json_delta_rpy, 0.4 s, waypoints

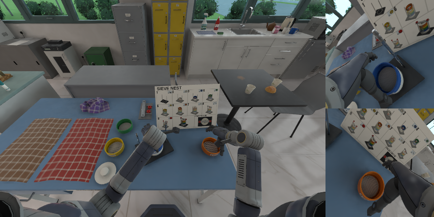R 456 -290 882, 0 0 -100, 98 21 0, 96, tips 15 -28 114, 21 121 114, 4 122 115, -13 123 112, -29 119 91. L 461 50 903, 0 0 -100, -95 -31 0, 96, tips 15 25 115, 21 -118 117, 4 -120 117, -13 -120 114, -28 -115 94. Base. Head 0 45. Camera 114 -1 1494, 71 0 -71, 0 -100 0

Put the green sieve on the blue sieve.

{"right": {"position": {"x": 0.2, "y": 0.0, "z": -0.1}, "thumb": {"thumb_x": 0.1, "thumb_y": 0.6, "thumb_z": 0.5}, "index": {"index_x": -0.1, "index_y": -0.4, "index_z": 0.5}, "middle": {"middle_x": 0.0, "middle_y": -0.4, "middle_z": 0.0}, "ring": {"ring_x": 0.1, "ring_y": 0.2, "ring_z": -0.1}, "little": {"little_x": -0.2, "little_y": -0.4, "little_z": 0.6}}, "left": {"position": {"x": 108.7, "y": 79.7, "z": 23.0}, "rotation": {"roll": 0.0, "pitch": 0.0, "yaw": -0.3}, "thumb": {"thumb_x": -0.1, "thumb_y": 0.2, "thumb_z": -0.1}, "index": {"index_x": -0.1, "index_y": -0.2, "index_z": -0.1}, "middle": {"middle_x": 0.1, "middle_y": 0.0, "middle_z": 0.7}, "ring": {"ring_x": 0.1, "ring_y": -0.5, "ring_z": -0.5}, "little": {"little_x": -0.2, "little_y": -1.8, "little_z": -1.2}}, "head": {"pan": 0.1, "tilt": 0.0}}
